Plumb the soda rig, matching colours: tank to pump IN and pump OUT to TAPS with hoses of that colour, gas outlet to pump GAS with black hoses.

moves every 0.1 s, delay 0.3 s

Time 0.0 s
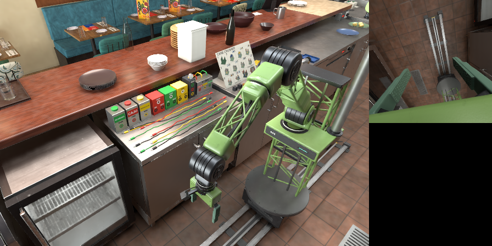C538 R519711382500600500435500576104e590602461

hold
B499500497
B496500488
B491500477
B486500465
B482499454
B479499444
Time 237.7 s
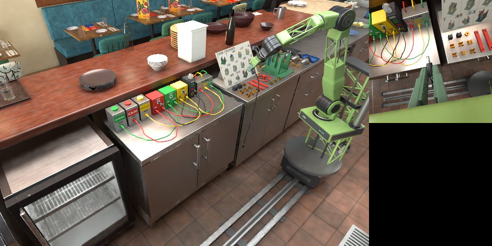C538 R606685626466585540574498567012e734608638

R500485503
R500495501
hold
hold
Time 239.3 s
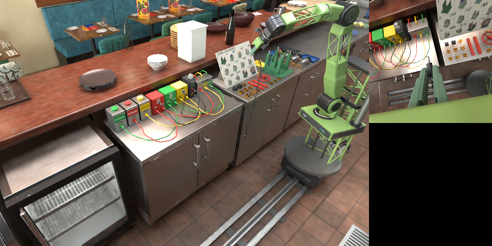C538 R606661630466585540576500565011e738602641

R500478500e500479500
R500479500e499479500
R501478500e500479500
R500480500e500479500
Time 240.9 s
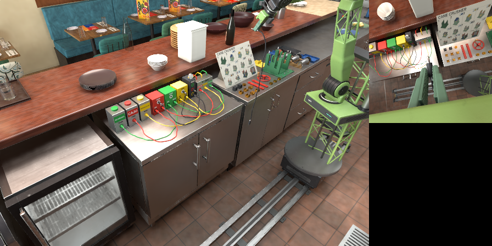C538 R606624630466585540576500565011e738566641

R500479500e499479500
R500477500e499479500
R500479500e499479500
R500480500e499479500
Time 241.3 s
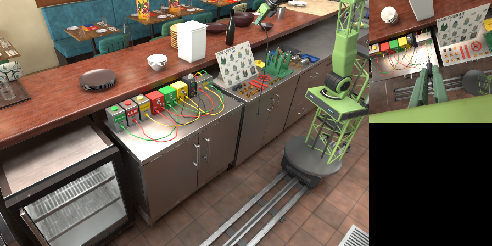C538 R606615630466585540576500565011e738557641

R500479500e499479500
R500478500e499479500
R500479500e499479500
R500481500e499479500
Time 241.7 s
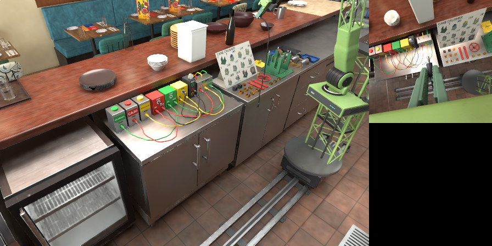C538 R606606630466585540576500565011e738548641

R500483500e499479500
R500486500e499481500
R500491500e499487500
R500495500
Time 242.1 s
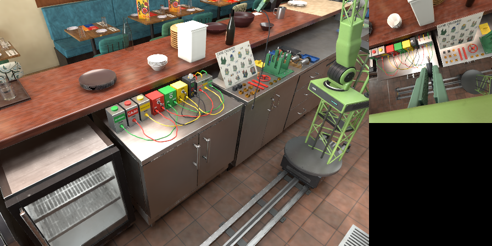C538 R606597630466585540576500565011e738539641

R500498500
hold
hold
hold
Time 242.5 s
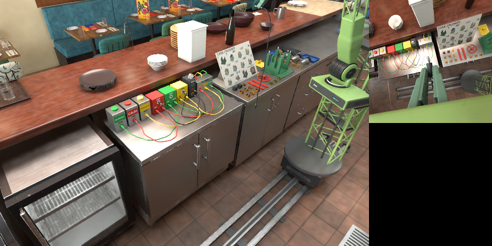C538 R606593630466585540576500565011e738533641

hold
hold
hold
hold
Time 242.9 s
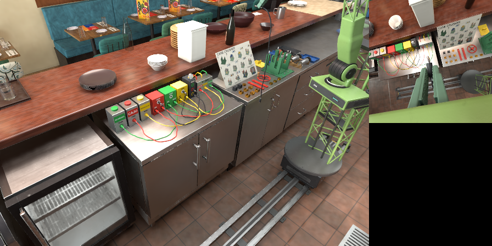C538 R606593630466585540576500565011e738533641

hold
hold
hold
hold
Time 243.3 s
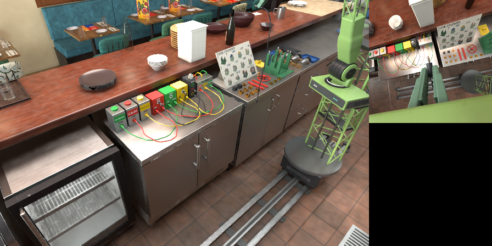C538 R606593630466585540576500565011e738533641

hold
hold
hold
hold
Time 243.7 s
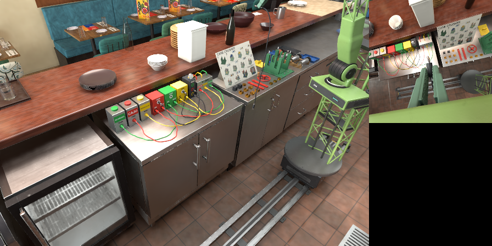C538 R606593630466585540576500565011e738533641

hold
hold
hold
hold
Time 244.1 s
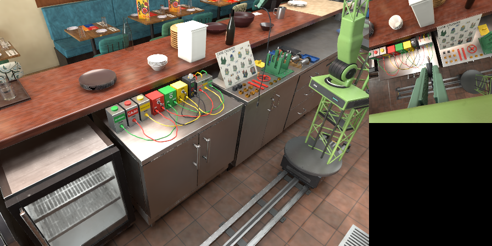C538 R606593630466585540576500565011e738533641

hold
hold
hold
hold
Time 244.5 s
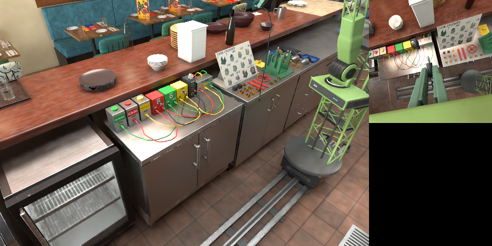C538 R606593630466585540576500565011e738533641

hold
hold
hold
hold
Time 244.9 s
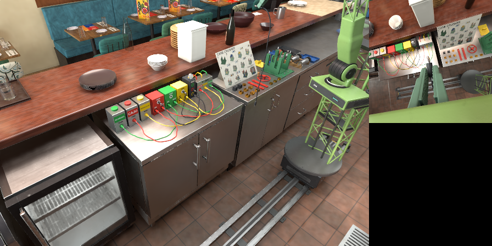C538 R606593630466585540576500565011e738533641

hold
hold
hold
hold
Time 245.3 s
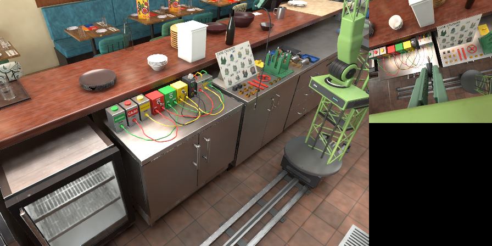C538 R606593630466585540576500565011e738533641

hold
hold
hold
hold
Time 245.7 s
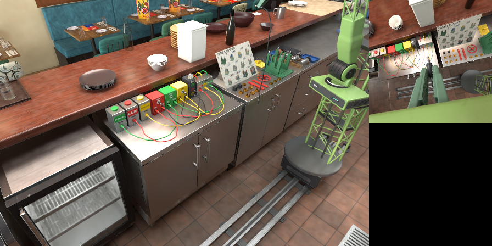C538 R606593630466585540576500565011e738533641

hold
hold
hold
hold
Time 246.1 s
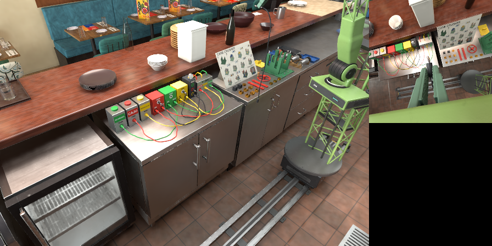C538 R606593630466585540576500565011e738533641

hold
hold
hold
hold
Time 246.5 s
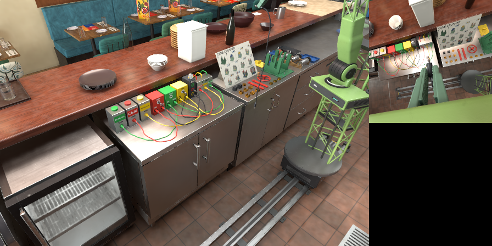C538 R606593630466585540576500565011e738533641

hold
hold
hold
hold
